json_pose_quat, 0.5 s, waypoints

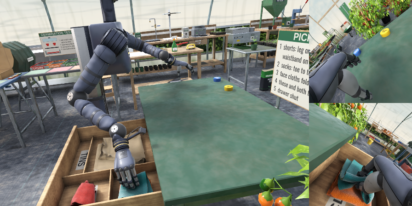R 92 -614 740, 18 -31 -93, 1 -95 32, 7, tips 10 30 126, 22 48 125, 4 55 127, -12 50 122, -28 49 109. L 524 204 908, 26 0 -97, -97 -1 -26, 88, tips 15 5 124, 21 -98 126, 4 -99 126, -13 -99 122, -27 -99 105. Base. Camera 139 -1234 1317, 8 92 -38, 99 -13 -9
{"right": {"position": [0.092, -0.614, 0.740], "rotation": [0.160, 0.983, 0.019, 0.087], "gripper": 0.007, "thumb": [0.010, 0.030, 0.126], "index": [0.022, 0.048, 0.125], "middle": [0.004, 0.055, 0.127], "ring": [-0.012, 0.050, 0.122], "little": [-0.028, 0.049, 0.109]}, "left": {"position": [0.524, 0.204, 0.908], "rotation": [0.091, -0.704, 0.698, -0.094], "gripper": 0.088, "thumb": [0.015, 0.005, 0.124], "index": [0.021, -0.098, 0.126], "middle": [0.004, -0.099, 0.126], "ring": [-0.013, -0.099, 0.122], "little": [-0.027, -0.099, 0.105]}, "base": [0.000, 0.000, 0.000]}

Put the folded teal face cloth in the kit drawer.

{"right": {"position": [0.091, -0.600, 0.729], "rotation": [0.137, 0.986, 0.017, 0.088], "gripper": 0.000, "thumb": [0.017, 0.053, 0.119], "index": [0.020, 0.039, 0.121], "middle": [0.004, 0.047, 0.123], "ring": [-0.012, 0.047, 0.120]}, "left": {"position": [0.524, 0.205, 0.908], "thumb": [0.015, 0.004, 0.124], "ring": [-0.013, -0.099, 0.121]}}
